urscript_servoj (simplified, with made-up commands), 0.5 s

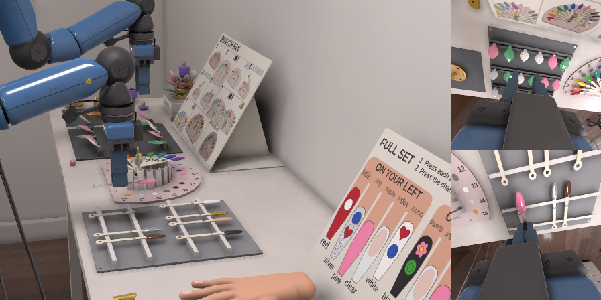R joints -5 -16 123 0 -106 5, 328 -195 90, 1 -1 -100, 0 -100 1, 7. L joints 22 13 100 0 -112 -22, 472 375 135, 1 0 -100, 0 -100 0, 31. Torso joints 758. Base. Camera 148 -1572 594, 26 92 -31, 96 -27 1
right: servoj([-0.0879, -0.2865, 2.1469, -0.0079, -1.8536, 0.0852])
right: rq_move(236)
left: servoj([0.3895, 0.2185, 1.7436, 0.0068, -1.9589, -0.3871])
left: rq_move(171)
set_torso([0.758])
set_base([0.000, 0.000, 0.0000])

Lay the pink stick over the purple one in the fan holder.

right: servoj([-0.4310, -0.0154, 1.9340, -0.0053, -1.9167, 0.4278])
right: rq_move(255)
left: servoj([0.3900, 0.2178, 1.7451, 0.0071, -1.9593, -0.3875])
set_base([0.000, 0.000, 0.0001])
